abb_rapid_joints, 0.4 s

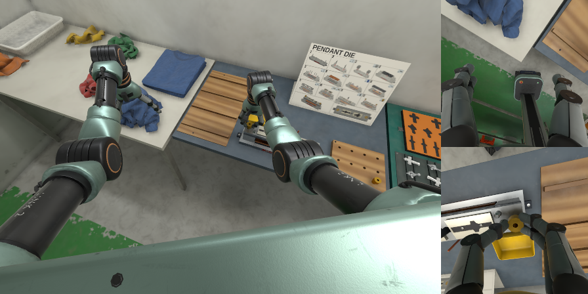R joints 39 -3 50 -2 -90 -52, 616 -209 116, 0 0 -100, 59 81 0, 15, tips 0 -17 145, 12 15 146, -12 16 146. L joints 51 0 49 0 -100 90, 658 238 219, 0 0 -100, 0 -100 0, 126, tips 0 75 145, 12 -74 147, -12 -74 147. Torso joints 863. Base. Camera 123 -9 807, 49 -7 -87, -14 -99 0
T_ROB_R: MoveAbsJ [39.5,-3.0,50.3,-2.4,-89.6,-52.2], vmax, fine, tool0;
T_ROB_R: g_MoveTo 15.4;
T_ROB_R: Set_thumb [0.0,-17.2,144.8];
T_ROB_R: Set_index [11.5,14.7,146.4];
T_ROB_R: Set_middle [-11.5,15.9,146.1];
T_ROB_L: MoveAbsJ [50.7,0.0,48.9,0.0,-99.6,90.0], vmax, fine, tool0;
T_ROB_L: g_MoveTo 126.1;
T_ROB_L: Set_thumb [0.0,75.1,145.5];
T_ROB_L: Set_index [11.5,-74.1,146.5];
T_ROB_L: Set_middle [-11.5,-74.1,146.5];
Set_torso [862.6];
Set_base [0.0,0.0,0.0];

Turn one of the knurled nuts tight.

T_ROB_R: MoveAbsJ [39.3,-3.1,50.6,-2.4,-89.9,-5.0], vmax, fine, tool0;
T_ROB_R: g_MoveTo 0.8;
T_ROB_R: Set_thumb [0.0,10.9,129.7];
T_ROB_R: Set_index [11.5,-8.2,136.0];
T_ROB_R: Set_middle [-11.5,-6.1,136.5];
T_ROB_L: MoveAbsJ [50.7,0.0,49.1,0.0,-99.6,90.0], vmax, fine, tool0;
Set_base [-0.1,0.0,0.0];
